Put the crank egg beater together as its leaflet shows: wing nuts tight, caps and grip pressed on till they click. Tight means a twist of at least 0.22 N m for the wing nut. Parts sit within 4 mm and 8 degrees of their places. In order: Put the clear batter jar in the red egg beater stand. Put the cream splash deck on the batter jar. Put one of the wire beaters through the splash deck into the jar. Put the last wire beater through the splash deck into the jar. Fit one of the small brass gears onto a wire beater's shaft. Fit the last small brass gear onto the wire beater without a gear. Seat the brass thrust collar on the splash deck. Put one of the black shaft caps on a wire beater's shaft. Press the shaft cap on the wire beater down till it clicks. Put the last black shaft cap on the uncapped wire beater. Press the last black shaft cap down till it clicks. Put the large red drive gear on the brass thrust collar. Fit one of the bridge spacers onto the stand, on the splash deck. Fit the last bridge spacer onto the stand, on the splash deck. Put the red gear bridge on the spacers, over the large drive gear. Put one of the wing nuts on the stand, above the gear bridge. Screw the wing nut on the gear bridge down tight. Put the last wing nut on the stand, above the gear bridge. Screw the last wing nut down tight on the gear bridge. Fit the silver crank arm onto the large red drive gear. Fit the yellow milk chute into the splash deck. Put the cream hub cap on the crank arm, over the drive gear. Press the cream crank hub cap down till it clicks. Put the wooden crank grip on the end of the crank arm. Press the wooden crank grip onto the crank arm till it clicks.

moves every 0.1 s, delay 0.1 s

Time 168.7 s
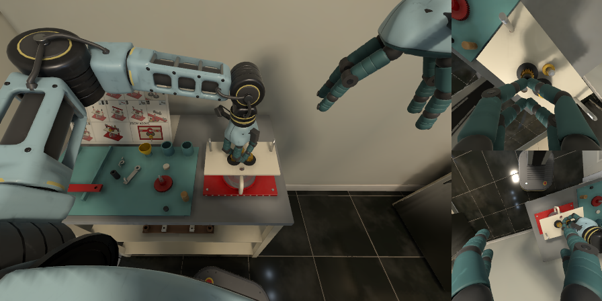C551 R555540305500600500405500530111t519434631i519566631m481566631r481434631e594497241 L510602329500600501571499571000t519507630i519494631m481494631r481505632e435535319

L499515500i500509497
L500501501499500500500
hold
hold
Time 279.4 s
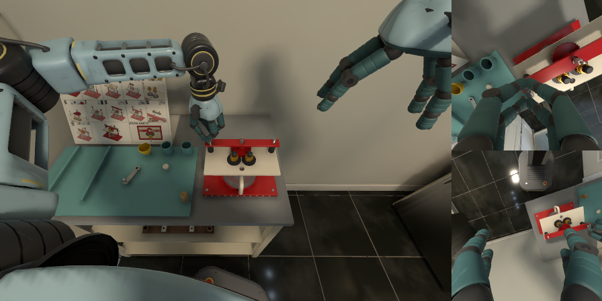C552 R555540305500600500405500530111t519434631i519566631m481566631r481434631e593497240 L487594342501600500591499459000t519504631i519493632m481494631r481505631e416535312

L500500499499417500500
L500500499499417500500i500505497m500503498
L500501499499417501500i500506497m500504498e502493499
L500502499499417501500t500497498r500495497
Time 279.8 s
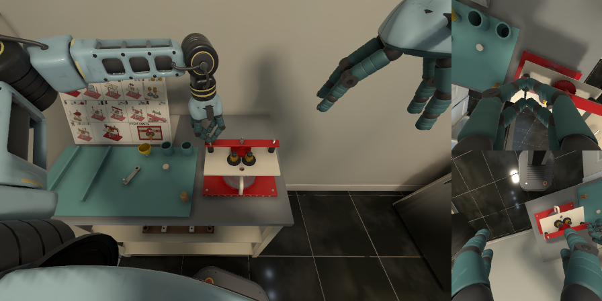C552 R555541305500600500405500530111t519434631i519566631m481566631r481434631e594497240 L487594342502600499589499546000t519505631i519493632m481494631r481506632e416534312

L500505498499417501500
L501509498500425501500i500505497
L500511498500466500500t500498499
L500511499500513500500m500504498e502503502
